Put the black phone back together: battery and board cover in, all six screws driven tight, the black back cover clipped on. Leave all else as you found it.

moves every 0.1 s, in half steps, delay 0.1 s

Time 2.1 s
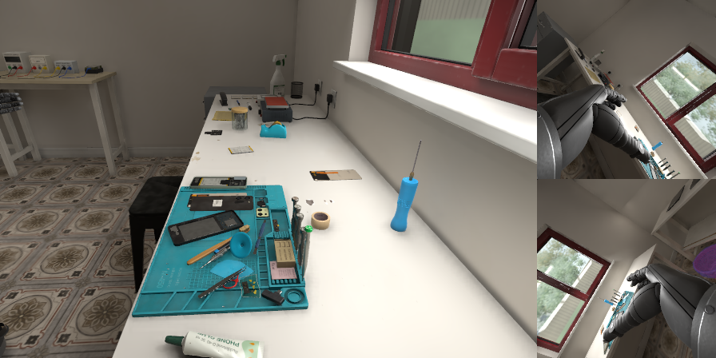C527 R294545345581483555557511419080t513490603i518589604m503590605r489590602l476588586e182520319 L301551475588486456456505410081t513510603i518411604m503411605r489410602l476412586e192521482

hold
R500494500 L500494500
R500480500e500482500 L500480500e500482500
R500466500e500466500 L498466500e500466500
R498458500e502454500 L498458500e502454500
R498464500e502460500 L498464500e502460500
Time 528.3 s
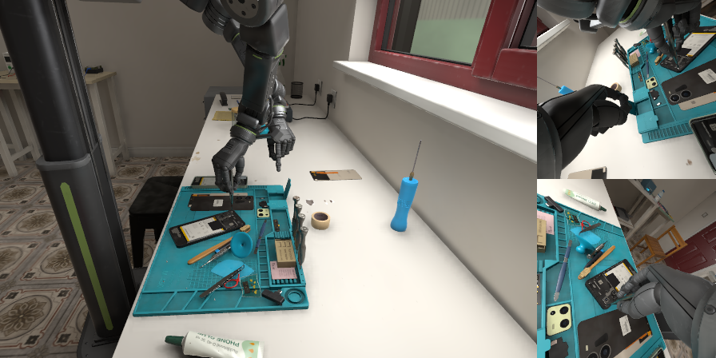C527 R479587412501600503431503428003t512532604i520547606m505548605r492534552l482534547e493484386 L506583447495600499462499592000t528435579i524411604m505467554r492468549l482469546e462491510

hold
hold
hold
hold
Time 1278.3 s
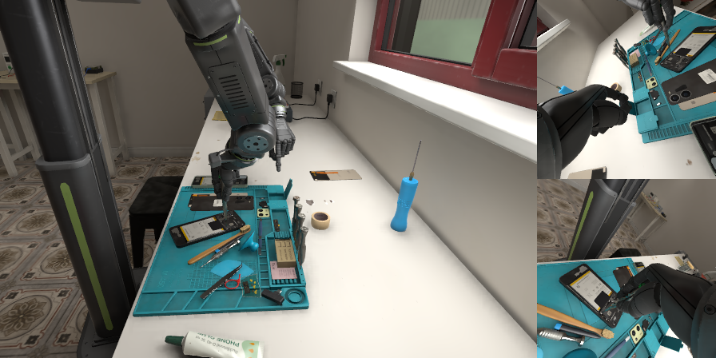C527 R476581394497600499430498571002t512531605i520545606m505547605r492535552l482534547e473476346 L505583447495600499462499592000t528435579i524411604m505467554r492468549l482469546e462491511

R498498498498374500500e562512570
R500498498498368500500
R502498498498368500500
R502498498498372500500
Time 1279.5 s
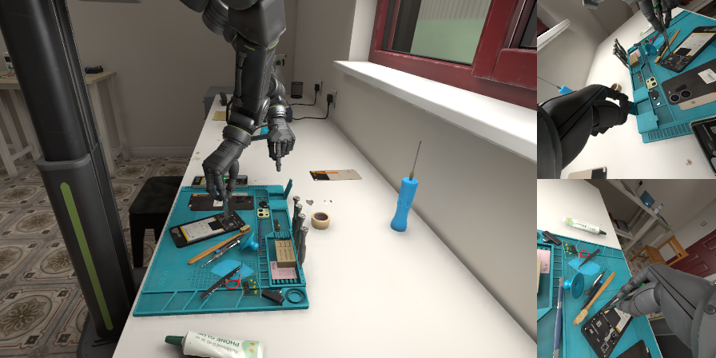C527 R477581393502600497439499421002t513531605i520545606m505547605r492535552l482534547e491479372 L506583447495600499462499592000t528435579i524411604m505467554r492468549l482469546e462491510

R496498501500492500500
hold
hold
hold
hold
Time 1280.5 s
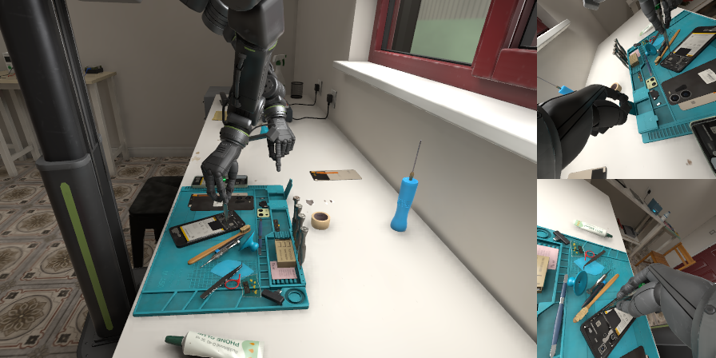C527 R477582393502600497441499419002t513531605i520545606m505547605r492535552l482534547e491480373 L506583447495600499462499592000t528435579i524411604m505467554r492468549l482469546e462491510

hold
hold
hold
hold
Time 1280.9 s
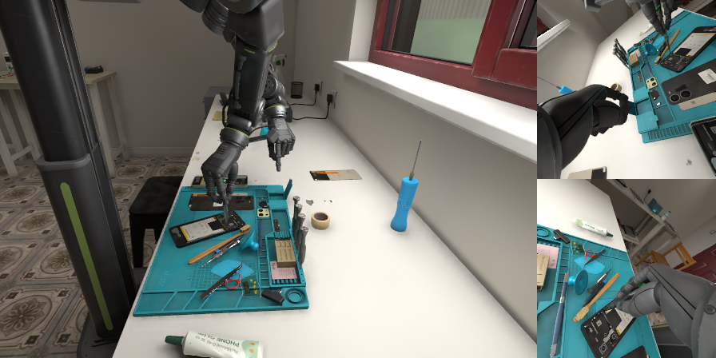C527 R477583393502600497441499419002t512531605i520545606m505547605r492535552l482534547e491480373 L506583447495600499462499592000t528435579i524411604m505467554r492468549l482469546e462491510

hold
hold
R498496502
R498492502
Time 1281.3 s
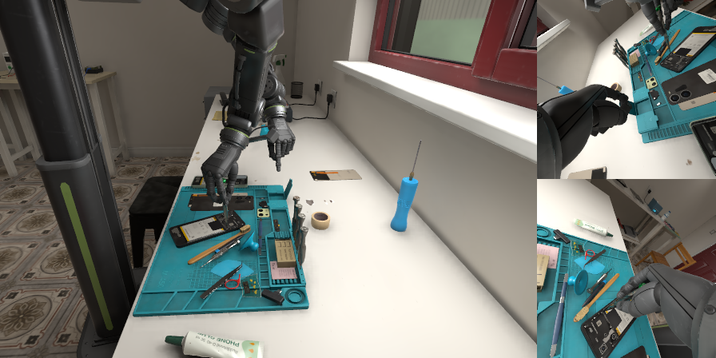C527 R477583393502600497441499419002t512531605i520545606m505547605r492535552l482534547e491480373 L506583447495600499462499592000t528435579i524411604m505467554r492468549l482469546e462491510

hold
hold
R498496502
hold
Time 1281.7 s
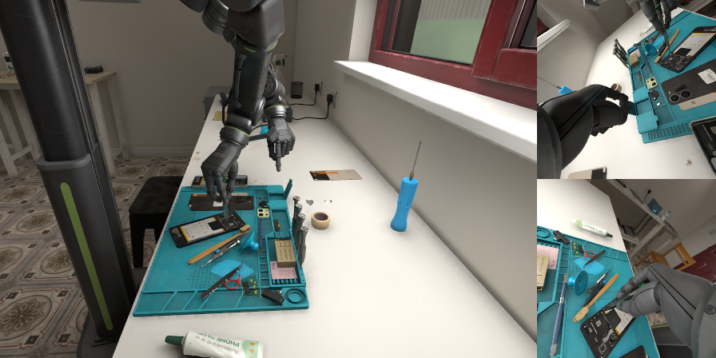C527 R477582393502600497441499419002t512531605i520545606m505547605r492535552l482534547e491479372 L506583447495600499462499592000t528435579i524411604m505467554r492468549l482469546e462491510

hold
hold
hold
hold
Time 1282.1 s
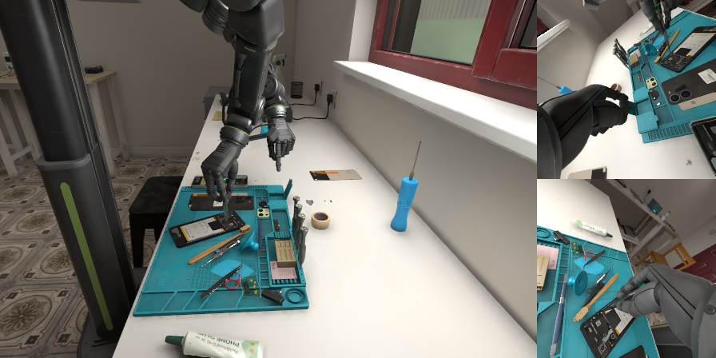C527 R477582393502600497441499419002t512531605i520545606m505547605r492535552l482534547e491479372 L506583447495600499462499592000t528435579i524411604m505467554r492468549l482469546e462491510

hold
hold
hold
hold
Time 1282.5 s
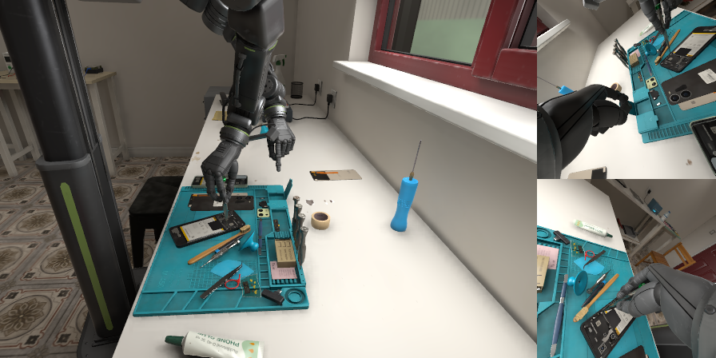C527 R477582393502600497441499419002t512531605i520545606m505547605r492535552l482534547e491479372 L506583447495600499462499592000t528435579i524411604m505467554r492468549l482469546e462491510

hold
R500500502
R500502502
R498504502
hold
R498502500
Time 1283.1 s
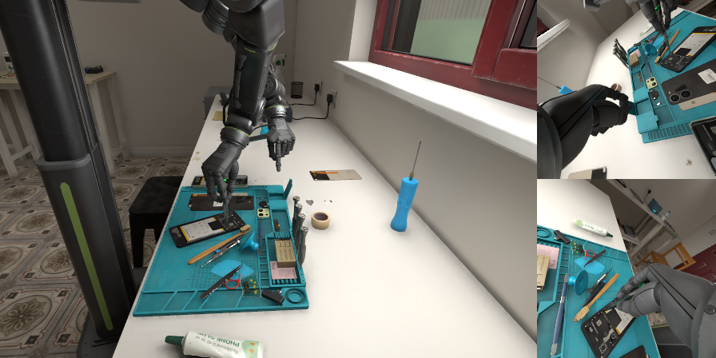C527 R477582393502600497441499419002t512531605i520545606m505547605r492535552l482534547e491480373 L506583447495600499462499592000t528435579i524411604m505467554r492468549l482469546e462491510

hold
hold
hold
R498498502
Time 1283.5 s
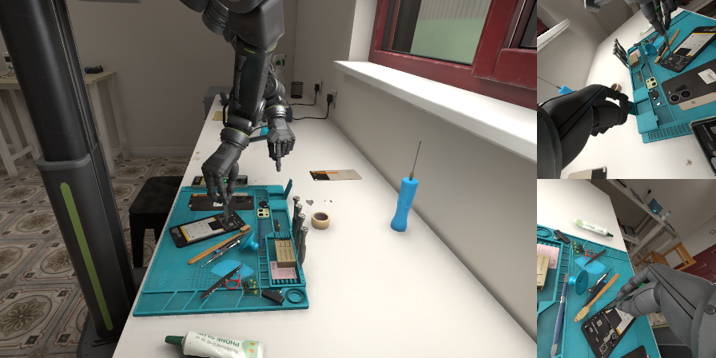C527 R477583393502600497441499419002t512531605i520545606m505547605r492535552l482534547e491480373 L506583447495600499462499592000t528435579i524411604m505467554r492468549l482469546e462491510

hold
hold
hold
R498500502
hold
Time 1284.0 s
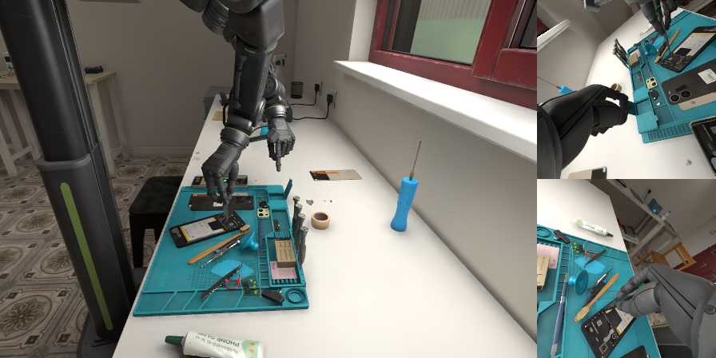C527 R477583393502600497441499419002t512531605i520545606m505547605r492535552l482534547e491480373 L506583447495600499462499592000t528435579i524411604m505467554r492468549l482469546e462491510

R498502502
hold
R498502500500506500500
R498502500500516500500
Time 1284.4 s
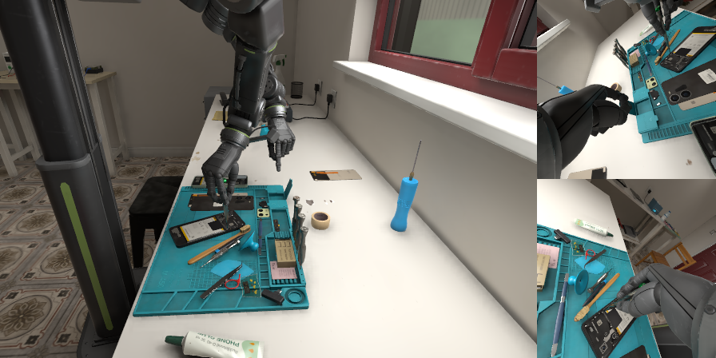C527 R477583393502600497441499419002t512531605i520545606m505547605r492535552l482534547e491480373 L505583447495600499462499592000t528435579i524411604m505467554r492468549l482469546e462491510

R498502500500530500500
R498502502500542500500
R496502501500552500500
R496502501500562500500
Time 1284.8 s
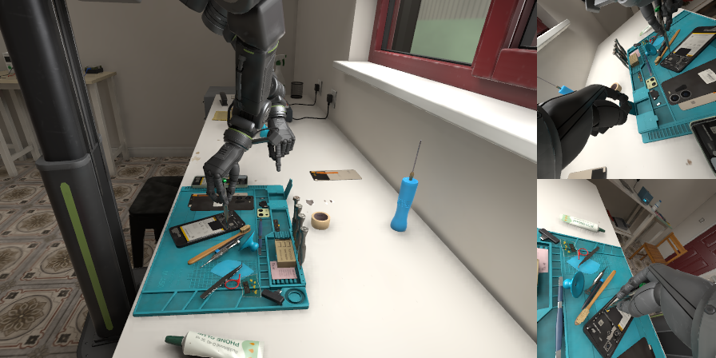C527 R477583393502600496426499432002t511531605i520545606m505548605r492535552l482534547e490480370 L505583447495600499462499592000t528435579i524411604m505467554r492468549l482469546e462491510

R498500502500566500500
R498500500500568500500
R498500502500566500500e486498473
R498500502500566500500
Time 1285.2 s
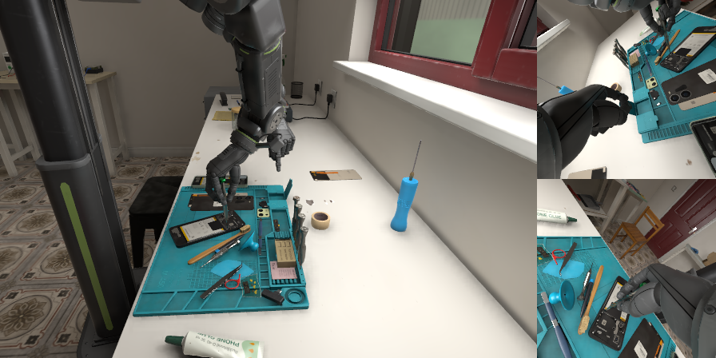C527 R477583393500600496407499463002t511531605i520545606m505548605r492535552l482534547e487480365 L505583447495600499462499592000t528435579i524411604m505467554r492468549l482469546e462491510

R498500502500564500500
R498500502500564500500
R498500500500562500500
R498500502500560500500
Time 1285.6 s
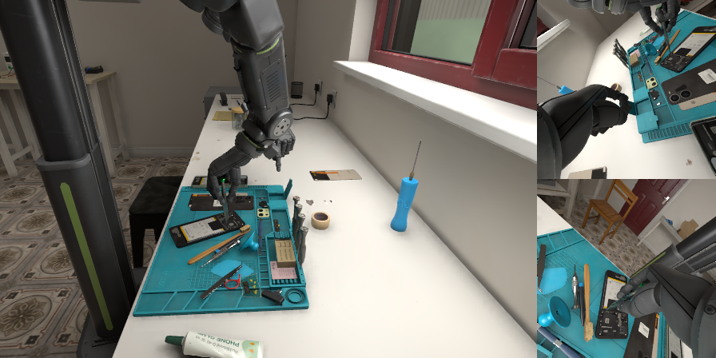C527 R477583393499600496400499497002t511531605i520545606m505548605r492535552l482534547e484480361 L505583447495600499462499592000t528435579i524411604m505467554r492468549l482469546e462491510

R498500500500558500500
R498500502500558500500
R498500502500556500500t503504499i500499499
R496500501500556500500
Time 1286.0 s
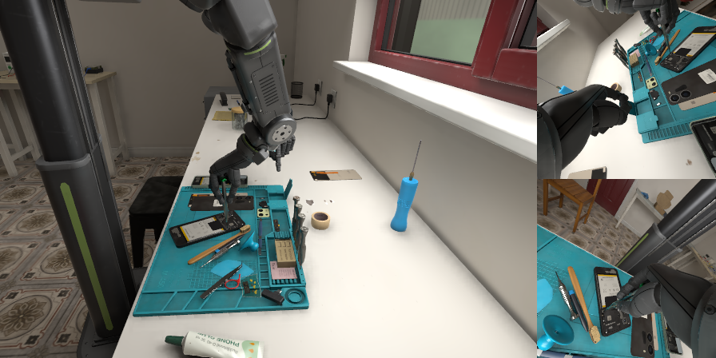C527 R477583393497600496404499528002t511531605i520545606m505548605r492535552l482534547e480479356 L505583447495600499462499592000t528435579i524411604m505467554r492468549l482469546e462491510

R498500502500554500500
R498500500500554500500
R498500502500552500500
R498500502500552500500
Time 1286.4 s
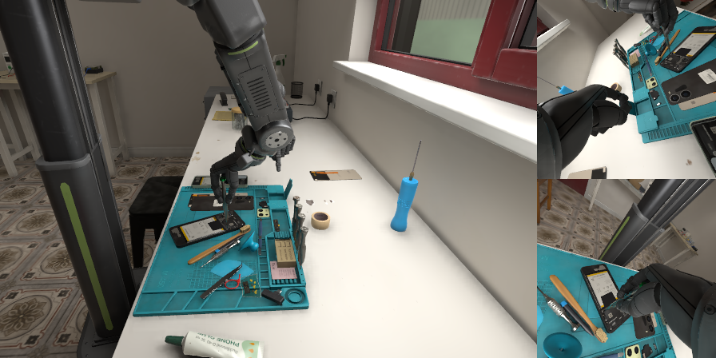C527 R477583394496600497417498555002t513532605i520546606m505548605r492535552l482534547e476479351 L505583447495600499462499592000t528435579i524411604m505467554r492468549l482469546e462491510

R498500502500550498500
R498500502500550500500
R498500502500548500500t500503499
R498500502500546500500
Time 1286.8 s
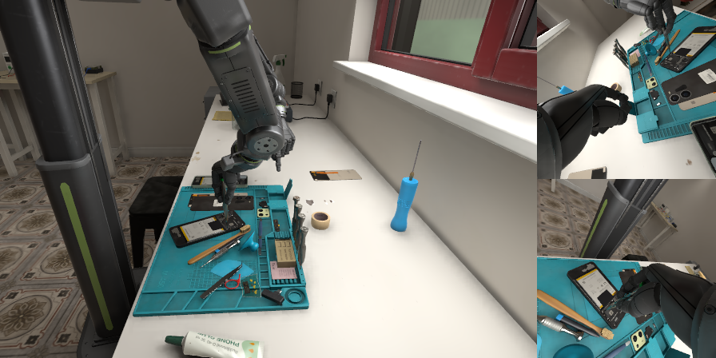C527 R477583394496600498435499576002t513532605i520546605m505548605r492535552l482534547e473478347 L505583447495600499462499592000t528435579i524411604m505467554r492468549l482469546e462491510

R498500500500546498500
R498500500500544498500
R498500502500542500500
R498500502500542500500
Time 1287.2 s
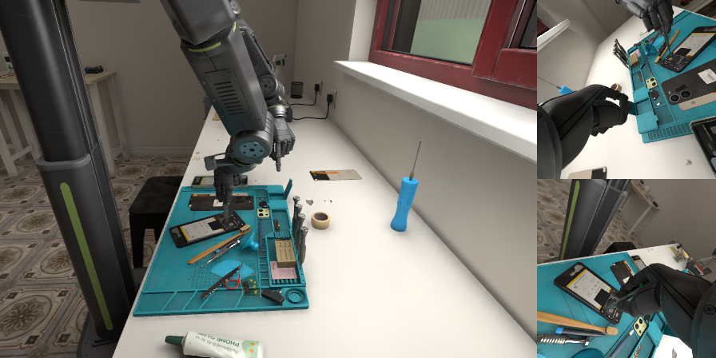C527 R477583394496600499456499590002t512531604i520545605m505548605r492535552l482534547e469477344 L505583447495600499462499592000t528435579i524411604m505467554r492468549l482469546e462491510

R500500502500540500500
R500500502500538500500
R500500502500534500500
R498500502500528498500
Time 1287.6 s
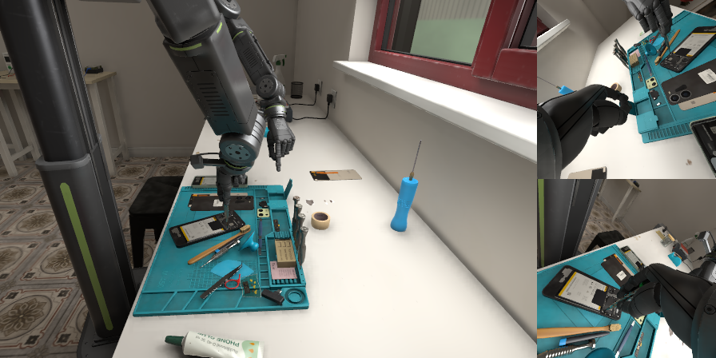C527 R477583394495600500476499597002t512531604i520545605m505548605r492535552l482534547e466476341 L505583447495600499462499592000t528435579i524411604m505467554r492468549l482469546e462491510

R498500500500518498500
hold
hold
hold
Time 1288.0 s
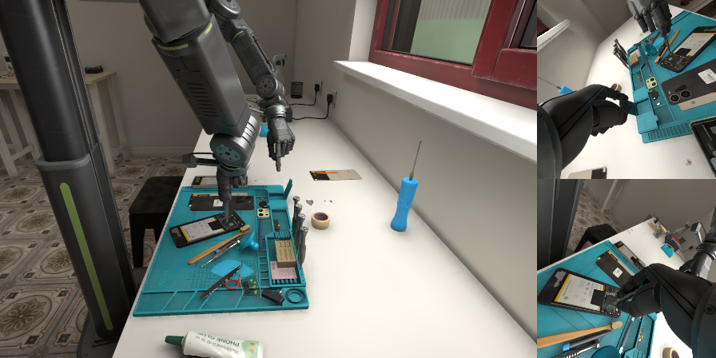C527 R477583394496600500484499599002t512531604i520545605m505548605r492535552l482534547e465476340 L505583447495600499462499592000t528435579i524411604m505467554r492468549l482469546e462491510

R497496504
R497492504
R497488504
R498484502500498500500
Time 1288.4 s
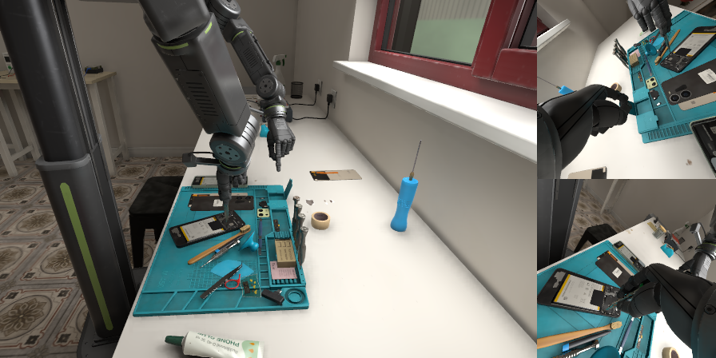C527 R477582394496600500484499599002t512531604i520546605m505548605r492535552l482534547e465476340 L506583447495600499462499592000t528435579i524411604m505467554r492468549l482469546e462491510

R496486501500484500500
R494492499500466500500
R494496499500446500500
R498498500500434500500
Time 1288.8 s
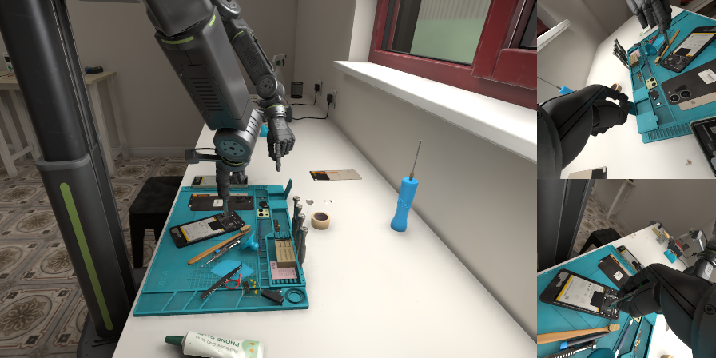C527 R477581394496600500470499595002t512531604i520546605m505548605r492535552l482534547e466475341 L505583447495600499462499592000t528435579i524411604m505467554r492468549l482469546e462491510

R498498502500420500500e545510537
R498500500500410500500
R498498502500396500500
R498498500498384500500
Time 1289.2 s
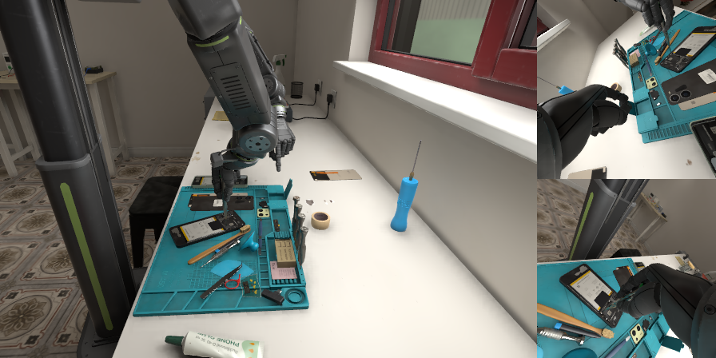C527 R477581394496600499430498571002t512531604i520546605m505548605r492535552l482534547e473476347 L506583447495600499462499592000t528435579i524411604m505467554r492468549l482469546e462491510

R498498500498374500500
R500498498498370500500
R500500498498370500500e557508576
R500498500498372500500
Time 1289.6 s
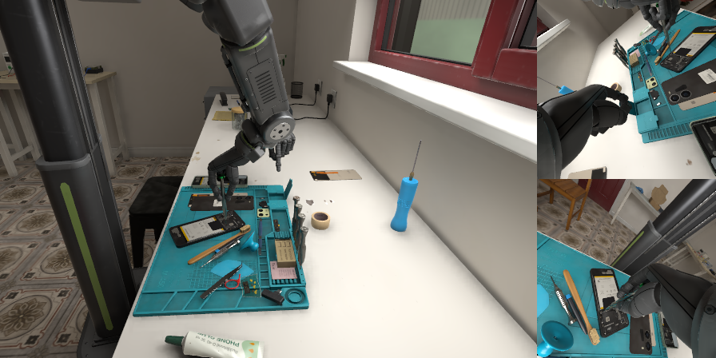C527 R477581393498600497400499509002t512531604i520546605m505548605r492535552l482534547e482478357 L506583447495600499462499592000t528435579i524411604m505467554r492468549l482469546e462491510

R500498500498380500500
R500498500498388500500
R500498502498402500500
R498500502498414500500
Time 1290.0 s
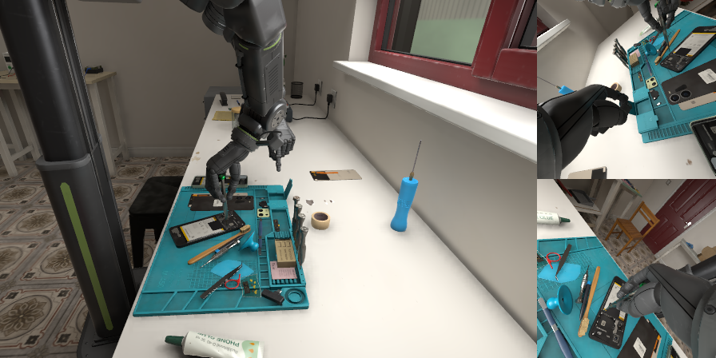C527 R477581393501600496415499448002t512531604i520546605m505548605r492535552l482534547e488479366 L506583447495600499462499592000t528435579i524411604m505467554r492468549l482469546e462491510

R498498502500428500500
R500500502500440500500
R498498502500460500500
hold
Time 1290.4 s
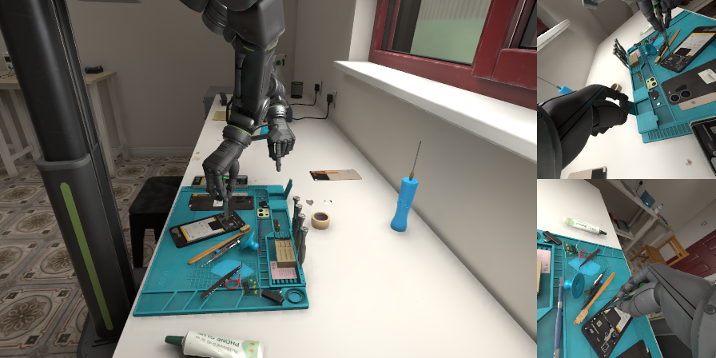C527 R477581393502600497439499421002t512531604i520546605m505548605r492535552l482534547e490479371 L506583447495600499462499592000t528435579i524411604m505467554r492468549l482469546e462491510

hold
hold
hold
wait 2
Rt501508498i499496499m500496498r500500499l500500499
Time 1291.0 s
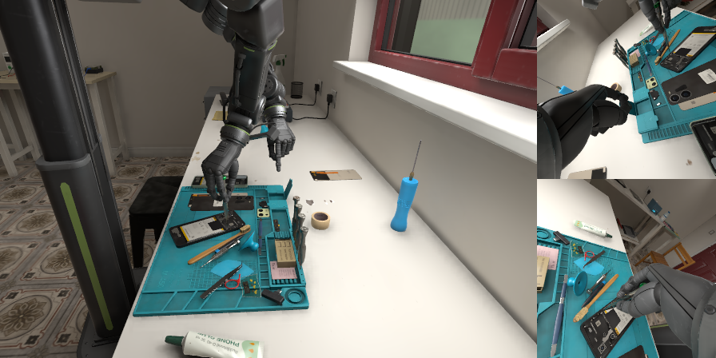C527 R477581393502600497441499419002t512531604i520546605m505548605r492535552l482534547e491479372 L506583447495600499462499592000t528435579i524411604m505467554r492468549l482469546e462491510

Rt501509497m500495497r500500498l500500498
Ri499495499
Rr500500498l500500498
Rr500500498
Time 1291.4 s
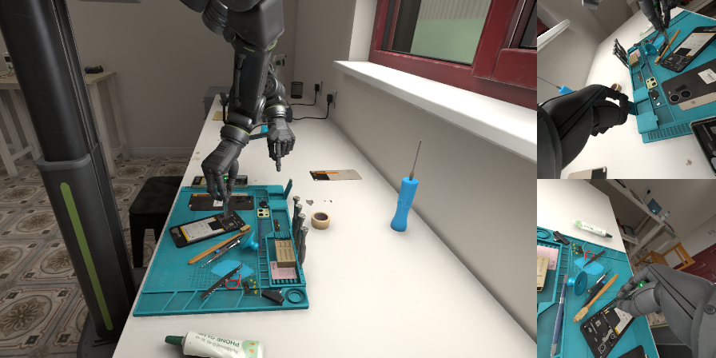C527 R477581393502600497441499419001t513532604i521545606m505547605r492534550l482534545e491479372 L506583447495600499462499592000t528435579i524411604m505467554r492468549l482469546e462491510

Rl500500498
hold
Rr500501499l500501499
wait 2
R499500504494498497500
R501502508488498496500r499501499
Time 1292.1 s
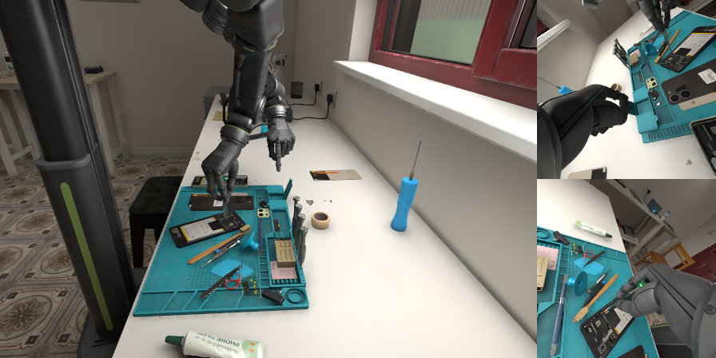C527 R477581393502600497441499419001t513532604i521545606m505547605r492535548l482535543e491479372 L506583447495600499462499592000t528435579i524411604m505467554r492468549l482469546e462491510

R500504510486498496500
R500506510486500496500
R499504506
hold
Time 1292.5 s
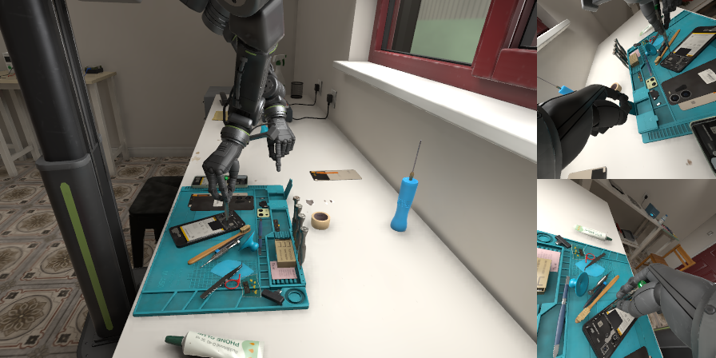C527 R478582394504599490442494419001t513532604i521545606m505547605r491536547l482535543e491482376 L506583447495600499462499592000t528435579i524411604m505467554r492468549l482469546e462491510

hold
R498498502498500500500
R498498502
hold
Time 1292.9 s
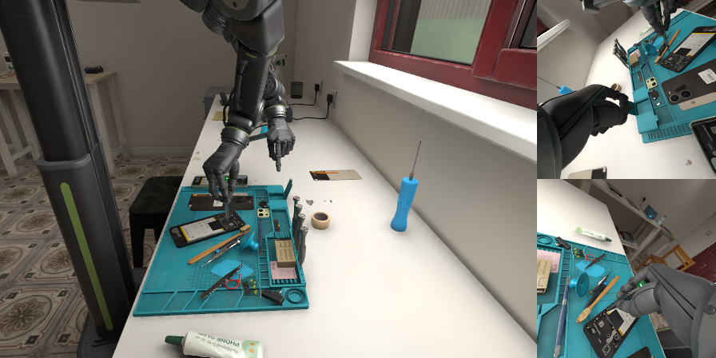C527 R478582394505599488442493419001t513532604i521545606m505547605r491536547l482535543e491482377 L506583446495600499462499592000t528435579i524411604m505467554r492468549l482469546e462491510

hold
hold
R496500501
R496502501
R496504501
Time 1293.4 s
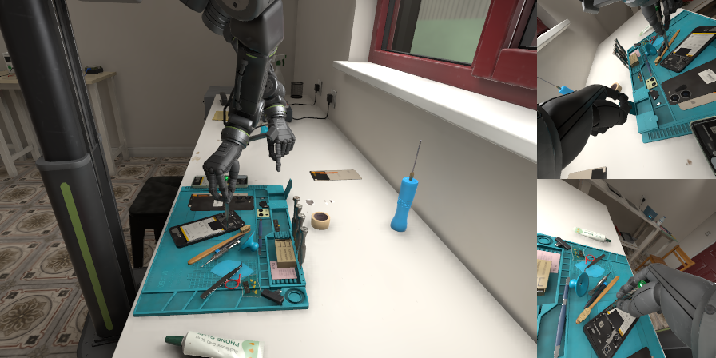C527 R478582394505599488442493419001t513532604i521545606m505547605r491536547l482535543e491482377 L506583447495600499462499592000t528435579i524411604m505467554r492468549l482469546e462491510

R498504502
hold
hold
hold
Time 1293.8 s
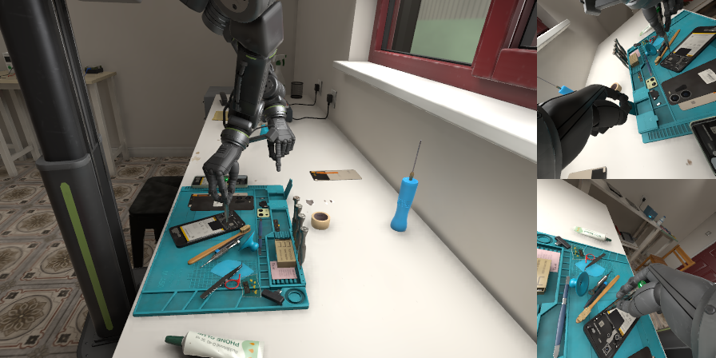C527 R478583394505599488442493419001t513532604i521545606m505547605r491536547l482535543e491483377 L506583447495600499462499592000t528435579i524411604m505467554r492468549l482469546e462491510

hold
R498498500
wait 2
R498500502
R498502502
R498504502
R498506502500502500500
R500506502500508500500
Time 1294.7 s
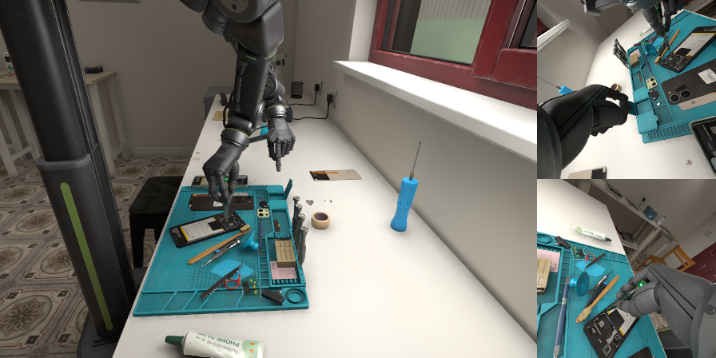C527 R478583394505599488442493419001t513532604i521545606m505547604r491536547l482535543e491483377 L505583447495600499462499592000t528435579i524411604m505467554r492468549l482469546e462491510

R500506500500516500500
R500506500500528500500
R500504500500538500500
R498504500500544500500
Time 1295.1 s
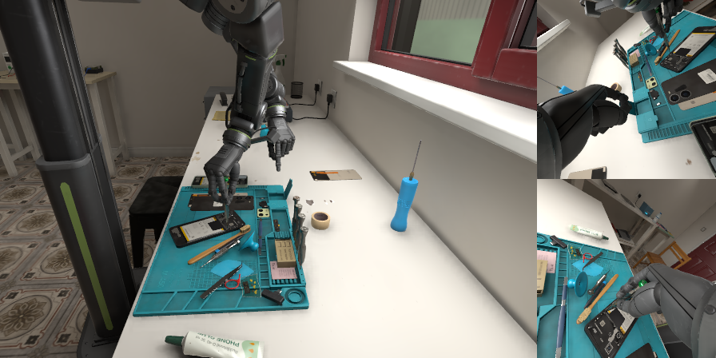C527 R478584394503599487434493425001t512533604i521545606m505547604r491536547l482535543e490483376 L505583447495600499462499592000t528435579i524411604m505467554r492468549l482469546e462491510

R500504498500548500500e495500483
R500504498500550500500
R500504500500550500500
R500502500500550498500
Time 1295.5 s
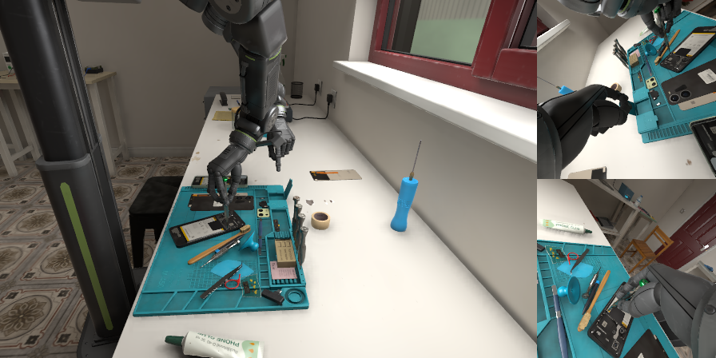C527 R478584394500599487417492444001t511533604i521544606m505548605r491536547l482535543e489483373 L505583447495600499462499592000t528435579i524411604m505467554r492468549l482469546e462491510

R500502498500550498500
R500502498500550498500
R500502498502552500500t504507498m499494499
R498502498500552500500
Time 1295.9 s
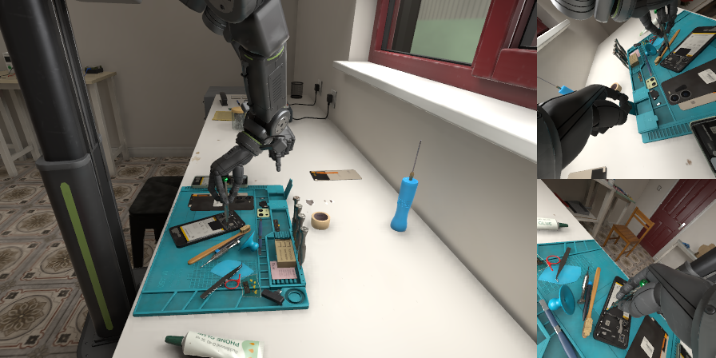C527 R478584394497599487405493469000t511533604i520544606m505549605r491536547l482535543e487483368 L505583447495600499462499592000t528435579i524411604m505467554r492468549l482469546e462491510

R500502500500552500500
R498502500500550500500
R498502500500550500500
R498502498500550500500
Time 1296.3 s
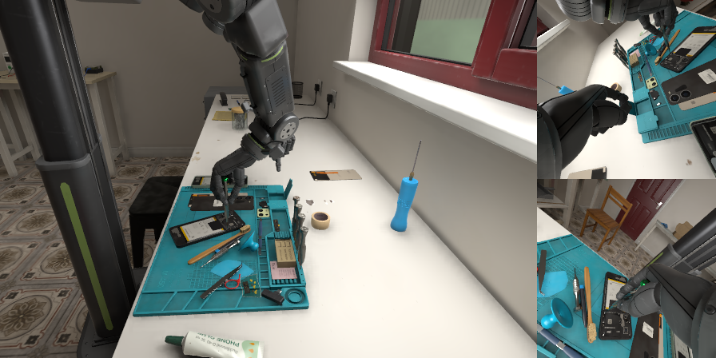C527 R478584394493599489400493496000t512533604i520543605m504547606r491536547l482535543e485483364 L505583447495600499462499592000t528435579i524411604m505467554r492468549l482469546e463491511

R498502498500550500500
R500502498500550498500
R498502498500550498500
R498502498500550498500
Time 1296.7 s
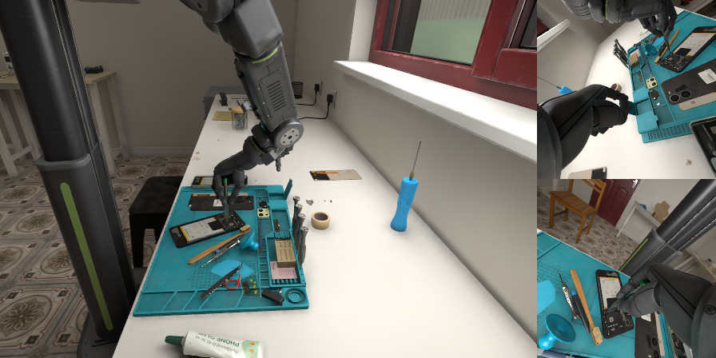C527 R478584394490599491403493523000t513533604i520543605m504547606r491536547l482535543e482483359 L505583447495600499462499592000t528435579i524411604m505467554r492468549l482469546e462491511

R498502498500550500500m500495497
R498500498500552500500
R498500500500552500500
R498500500500550500500
